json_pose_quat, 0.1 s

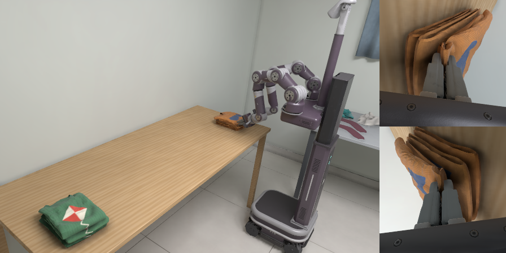R 455 -46 68, 81 27 -52, -54 0 -84, 7. L 456 69 66, 81 -23 -53, 55 0 84, 7. Base. Camera -425 1963 920, 53 -75 -41, -80 -60 7
{"right": {"position": [0.455, -0.046, 0.068], "rotation": [0.422, -0.661, 0.569, -0.248], "gripper": 0.007}, "left": {"position": [0.456, 0.069, 0.066], "rotation": [0.406, 0.656, 0.580, 0.262], "gripper": 0.007}, "base": [0.000, 0.000, 0.000]}

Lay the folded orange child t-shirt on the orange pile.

{"right": {"position": [0.455, -0.047, 0.069], "rotation": [0.422, -0.664, 0.566, -0.246], "gripper": 0.034}, "left": {"position": [0.456, 0.070, 0.066], "rotation": [0.407, 0.655, 0.580, 0.262], "gripper": 0.022}}
